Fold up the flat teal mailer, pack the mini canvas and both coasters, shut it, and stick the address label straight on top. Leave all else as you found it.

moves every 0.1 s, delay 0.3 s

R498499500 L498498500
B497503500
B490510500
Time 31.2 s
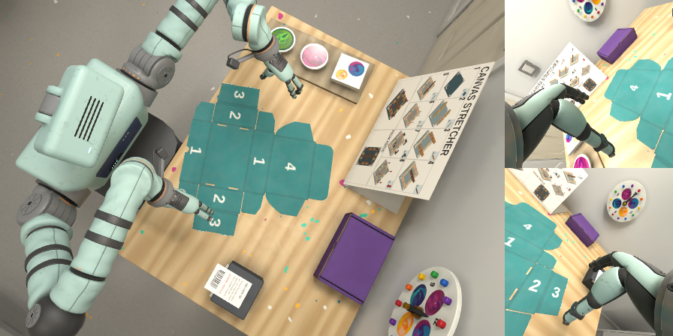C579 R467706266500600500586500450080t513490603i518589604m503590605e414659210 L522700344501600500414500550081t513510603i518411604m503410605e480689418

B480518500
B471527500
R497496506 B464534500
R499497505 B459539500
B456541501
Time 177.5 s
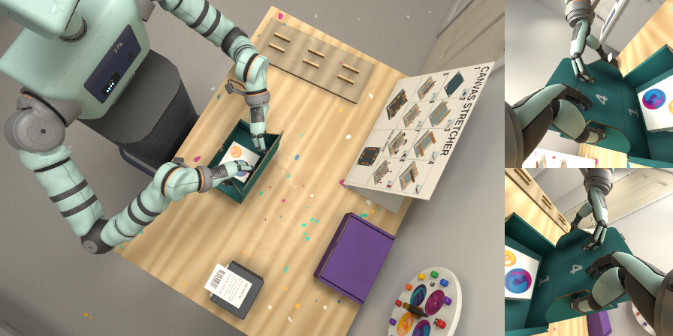C579 R496717285540591488585469543051t513507605i518571605m503571606e404718246 L511717310527591468504532595049t511491604i517431605m504430605e489734397

Lt502499501
hold
Lt502497500
R500499502 L499500500t502496500
R502501503499500500500 L499502498501499499500t501496500
Rt501502499 L499502498t501496500
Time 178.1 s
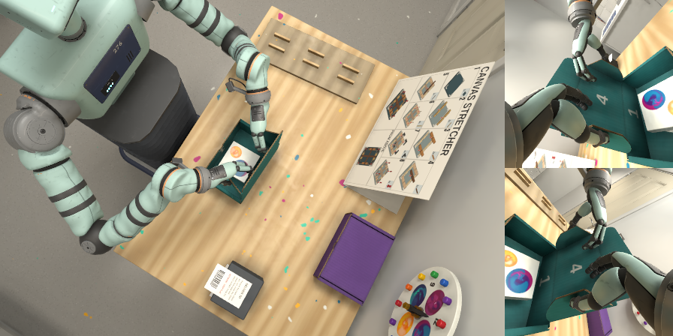C579 R495717285540591489585469543050t513508605i518571605m503571606e403718246 L511717311526591468505532595054t513496605i517429605m504429605e490734397

Lt501496500
R491492493506499499500 L503491512497501505500t501496500
R479482482514498498500 L507481528493502512500
R474478474521500501500t500501500 L513477536492500519500t500497500
R476479468525503505500 L519479536493498525500e511490524
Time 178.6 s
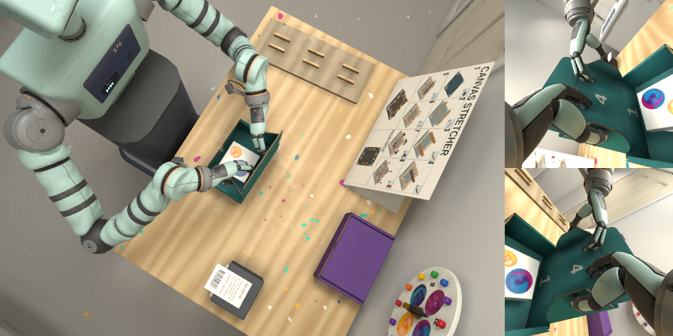C579 R495718285540591488585469544049t513509604i518571605m503571606e404718246 L511718310527591469504531595052t513494605i517429605m504429605e489734397

R484485465528506509500t499499500 L525485529496494530500t499500500e511488518
R492492466530509512500 L528493522499490532500t499502500e512487514
R500501470530513513500 L528501513500487533500e508491509
R506507477529516513500t500499501 L524507505499484532500e502498503
R507511483529518512500 L519511501498482531500e496504501
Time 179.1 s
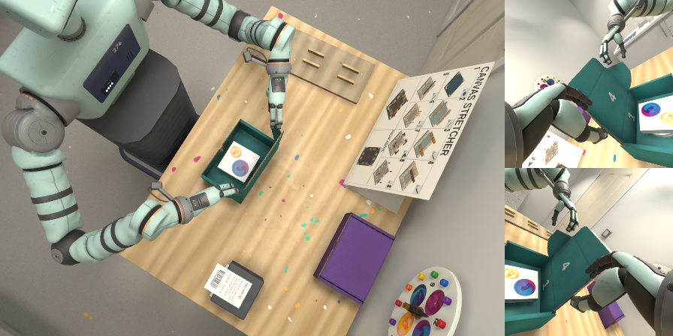C579 R484709271535591523588460526049t514510604i518571605m503571606e387713239 L519709326493591459487540591049t514490605i517429605m504429605e495730409

R506515487529519510500 L515515500497481530500e492509500
R506518490528520508500 L511518499496480529500e487515500
R506521494528520506500 L508521498494480528500e482519499
R507518505522516504500 L499518492495484522500e482519495
R509511517514510502500 L489511485497490514500
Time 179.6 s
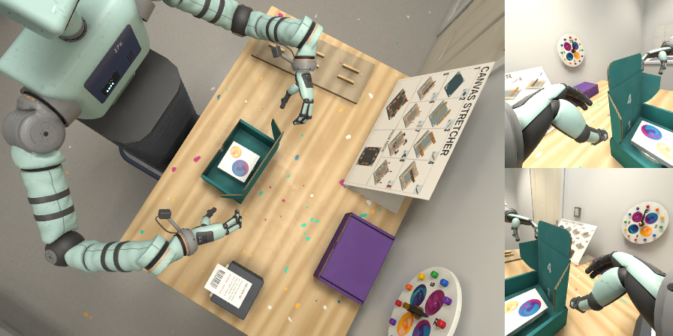C579 R487712261528575560596477484050t513508605i518571605m503571606e384715239 L530712328457575450445523580050t513492605i517429605m504429605e495730412

R510504526507505501500 L481505481498495506500
R508500530e511509508 L477501481
R507498530e512509508 L476499481500500500500
R507498529 L477498482
R505498520 L484498487
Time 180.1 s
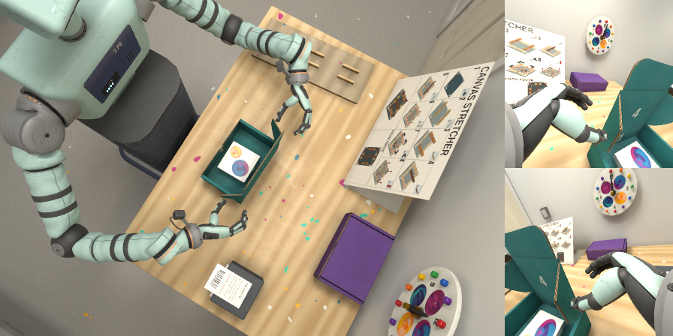C579 R492720265541550576588500452050t513508605i518571605m503571606e383723244 L528720321448550431420500560050t513492605i517429605m504429605e486739410

R502498508t501500499
R500498503
Lt502500500
Rt501502500i500499500m500498499 Lt502499500i500501500m500501501
R497499504499501499500t501506501i500495500m500495500 L496499500499500499500t501495500i500505500m500505501
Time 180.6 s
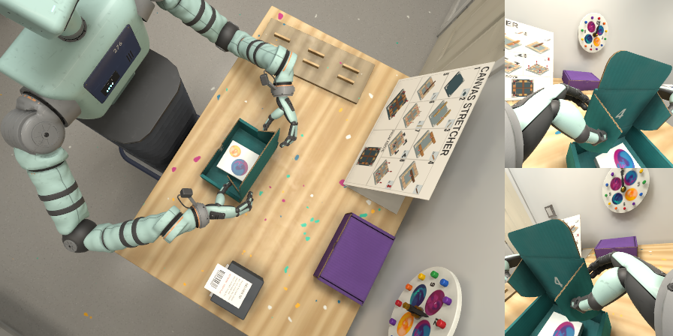C579 R495720276541550576588500452050t512508605i518571605m503571606e388726246 L519720314448550431420500560051t512492605i517429605m504429605e483741406

R494500507498502498500m500495500 L492499500499501497500m500505500
R496499507498502498500t501505500i500495500m500495500 L492499498t501495500i500505500m500505500
R501498506t501504500i500495500m500495500 L495499496499501499500t501496500i500505500m500506500
R504499505t501504500i500495500m500495500 L497499495t501501500i500505500m500505500
R505499505t501498500i500495500m500495500 L498499494i500505500m500505500
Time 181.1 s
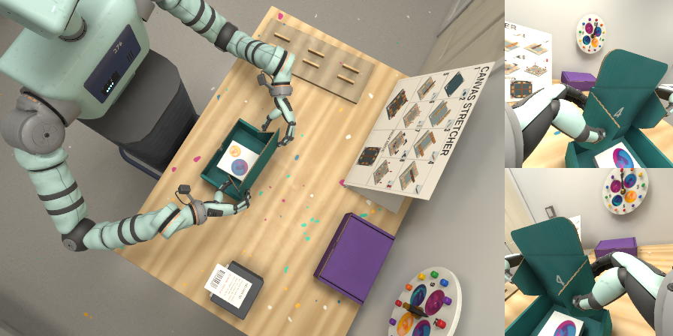C579 R494721278544551575587497451041t512513605i518566605m503567605e386727247 L517721313449551431421503561042t512488604i517433605m504433605e482741406

R502499506498500498500i500495500m500495500 L496499496499500497500i500506500m500506500
R498499508496500495500i500495500m500495500 L492499499497499494500i500506500m500505500
R494500510493500492500i500501500m500494500 L489500502495499490500i500506500m500506500e483511498
R491501511490501489500t502508499i500497499m500499499 L487501505494500487500i500501500m500506500e478514500
R488503511488501486500t502510499i500496499 L486503507493499484500m500506500
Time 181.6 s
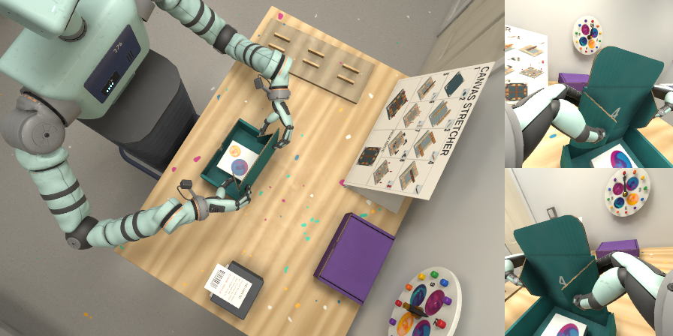C579 R496721280545551573587494451034t511513604i518560605m504559606e388728248 L516721311450551430421506561035t512489604i517441606m504441606e482742404

R486505511487501485500t501510499i500495499m500500499 L485505509491499482500t501491500i500506499m500501499e472515511
R486507511486501484500i500495499m500497499 L485507509491499481500t501481497i500512496m500504497e475512520
R486508511486501483500t500507499i500493499m500496499 L485509509491499480500t502473494i500517494m500507496e474511520
R487509510486501484500t500507499i500492498m500495499 L486511509491498481500t501478494m500508496e471511516
R489510509487501485500t500508499 L488512509491498482500t501484495i499517494m500510497e472510514
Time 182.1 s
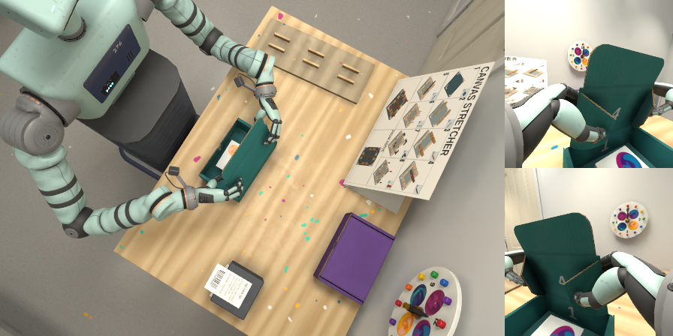C579 R491723285557553563582467453027t513518604i518558605m503558605e381737256 L510722313464553423425533558032t512489604i517444606m504445606e469749407

R491510507488502486500t500510498i500494499m500497500 L490511508492499484500t500491498i499516495m500509498
R492509506490502488500t500511498i500494499m500497500 L492510507493499486500t500493498
R494507505493501491500t500511498i499494499m500496500 L494509505494499489500t500490497i498515495m501508498
R496505503495500494500t501511497i499493498m500496499 L496508503496499493500t500487495i496515494m501508497
R498502502497500497500t501511497i499492498m500495499 L498505502498499496500t500485495m500508498
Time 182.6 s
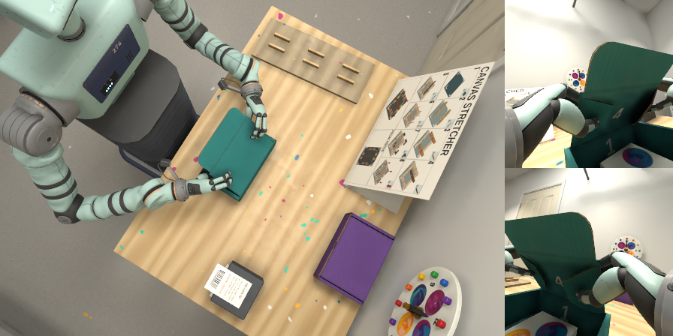C579 R485728289574548548566434464016t512523603i518551604m503553604e369745266 L504727317484548414441565548003t513469602i518454603m503454603e455755415

Rt500505499i500495499m500497500
Lt501483494
Rt500506498i500496499m500498500 Lt501482493m501506497
Rt501509497i500495498m500497499
Rt501510497
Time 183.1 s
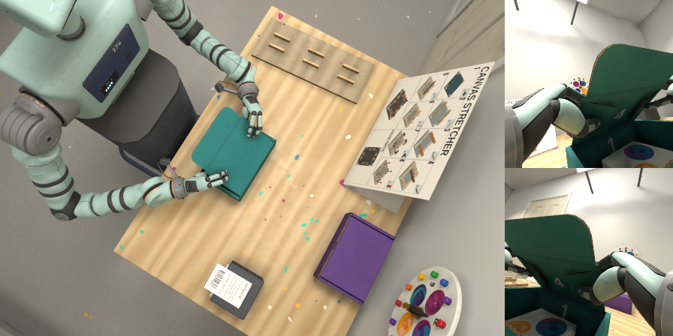C579 R484730290579544543559425469004t512530603i517546603m503548604e366746268 L502730318491544410449575542002t513472603i521458604m503457604e451755419

Rt501511497i500493498m500495499
Rt501511496m500495498
R500499501t501512496i499492498
Rt501513496m501494498
hold
Rt502515494i500491496m501494497
Rt502518493i500489495m500493496
Rt502520492i500488495m500492496 Lt501488496i496509495m500504498
Lt500497499i499502499m500501499
Ri498489495 L500500501t500501500i501499500m500499500
L501500503t500501500i502499500m500499500
